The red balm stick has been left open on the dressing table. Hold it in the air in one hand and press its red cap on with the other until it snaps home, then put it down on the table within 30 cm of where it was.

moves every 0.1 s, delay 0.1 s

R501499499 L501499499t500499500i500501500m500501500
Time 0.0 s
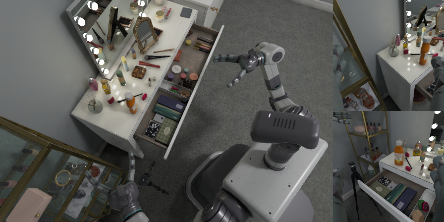C567 R566667369406515470470503595126t500425646i512574647m488574647e672733362 L455658265448524582585519548126t500575645i512426647m488426647e498730184

R498501499498501499500t500506500i500494500m500494500 L503500502499501500500t500494500i500506500m500506500
R493503499496504497500t500512500i500489500m500489500 L506503507497502501500t500488500i500512500m500512500
R487507500493507495500t500511500i500489500m500489500 L507507514494503501500t500488500i500512500m500512500
R483510500490510493500t500509499i500490499m500490499 L508510521492503501500t500490500i500511500m500511500
R479512500488511492500t500507500i500489500m500489500 L506510525491504501500t500493500i500511500m500511500
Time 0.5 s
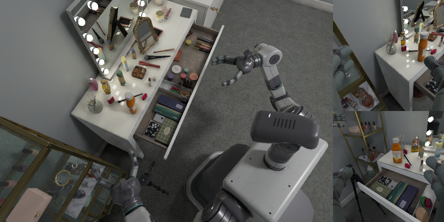C567 R562670370405519476478512597108t500437646i512562647m488562647e673732363 L457661270451529582587523544107t500563646i512439647m488439647e497729183

R479511499488511492500t500506500i500489500m500489500 L503509526491505501500t500495500i500511500m500511500
R478511499488512492500t500506500i500488500m500488500 L500509527491505501500t500495500i500511500m500511500
R478511500488512492500t500506500i500489500m500489500 L499509527492505501500t500494500i500511500m500511500
R479511500487511492500t500507500i500489500m500489500e490486518 L498508527492505501500t500493500i500511500m500511500e481471498
R479511500487511492500t500508500i500488500m500488500e484488517 L496507527491504501500t500492500i500512500m500512500e480467499
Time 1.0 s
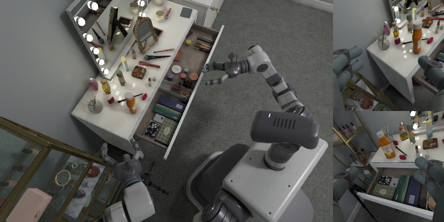C567 R549677370405530491503537593082t500446646i512545647m488545647e674724371 L458667285457542580590531531082t500554646i512455647m488455647e489716179

R478511500488511492500t500509500i500488500m500488500e479489517 L494507527491505501500t500491500i500512500m500512500
R478510500488511492500t500509500i500488500m500488500e474492516 L494506527491505502500t500491500i500512500m500512500
R478511500488512491500t500509500i500488500m500488500e469496514 L493507526492505501500t500491500i500512500m500512500
R479510500488512491500t500509500i500495500m500495500e465497512 L492507526492505501500t500491500i500506500m500506500e482478518
R478510500487511492500t500512500i500494500m500494500 L491507526492505501500t500489500i500506500m500506500e482494532
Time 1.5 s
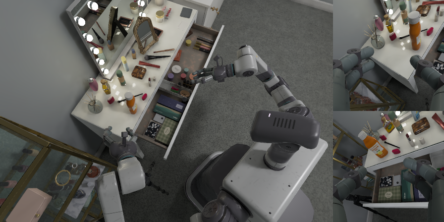C567 R536685371410544503529554579052t500459646i512528647m488528647e662719379 L454672301463555575591538518051t500541646i512472647m488472647e478696180

R477511500487511492500t500512500i500497500m500497500 L491508527491505501500t500488500e482504540
R478510500488511492500t500501499 L492508527491505502500t500498499i500502499m500502499e485506543
R478511500488512492500t500508498i500492498m500492498 L492508527491505502500t500492498i500507498m500507498
R478510500488512492500t500504500i500499500m500499500 L492507526491504501500t500496500i500501500m500501500
R478510500488511492500t500505499i500497499m500497499 L491508525491504501500i500499500m500499500
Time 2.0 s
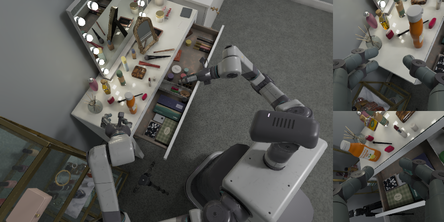C567 R523692372420559509553564555033t500471645i512522646m488522646e642718383 L448678316468566568591541502033t500529645i512478646m488478646e470695199

R478510500487511492500t500510497i500494498m500494498 L491509526491505502500t500498500i500500501m500500501
R477511500487511491500t500501500i500503500m500503500 L490510526491505502500t500498500i500498500m500498500
R477511501488511491500i500504501m500504501 L490510525492504501500
R478510501488511492500t500496502 L490510524492504501500
R478511501488512492500 L490511524491504502500
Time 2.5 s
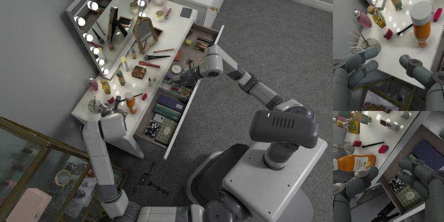C567 R510699372433573509573564525030t500476645i512523646m488523646e623715382 L442684330472577558590542487031t500525645i512476646m488476646e467694218

R478511501488511492500 L490511524491504502500
R478511501488511492500 L490512523491505501500
R479511501488511492500 L490513523491505501500
R478511501488512492500 L491515523492504502500
R478512501488512492500 L491516522492504502500
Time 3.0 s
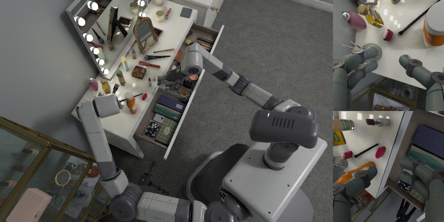C567 R498706373447585503584553494032t500474645i512524646m488524646e607712378 L436692343475585546587541471032t500525645i512476646m488476646e467690235

R478512500488511492500e471494486 L491517521491505501500
R478512501488511493500 L491517520491505501500
R478513501488511492500 L492519519491504502500
R479512501488511492500 L493519517492504502500
R480513501488512492500 L494522516491504502500
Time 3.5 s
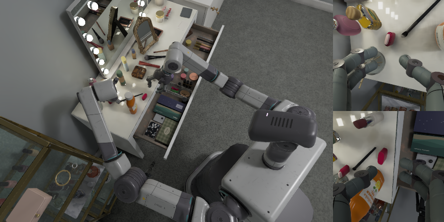C567 R485714373461592492587534465032t500474645i512524646m488524646e592707371 L430704354476592532583536457032t500525645i512476646m488476646e470685250

R480515501488512493500 L494523514491504502500
R482514500489511493500 L496522512492504501500
R486514500490509494500 L497520509493504501500
R491511499493507495500 L499516505494503501500
R496509499495505497500 L501511503496502501500
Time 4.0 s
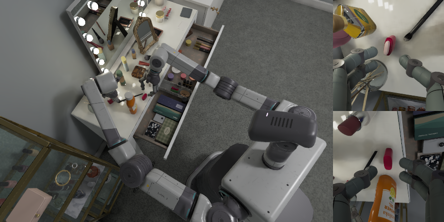C567 R475723374471593479581512443032t500474645i512524646m488524646e581698364 L427717361477595519578530446032t500525645i512476646m488476646e475682262

R499505499497504498500 L501506501498502501500
R501501499
hold
hold
hold
hold
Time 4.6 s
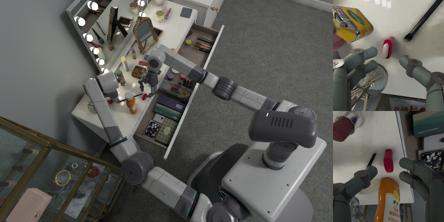C567 R474726373473593476579508439032t500474645i512524646m488524646e579696363 L427719361476596517577529443032t500525645i512476646m488476646e476681265

hold
R503497499 L503497499
R503496499 L503496499
hold
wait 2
L499506500
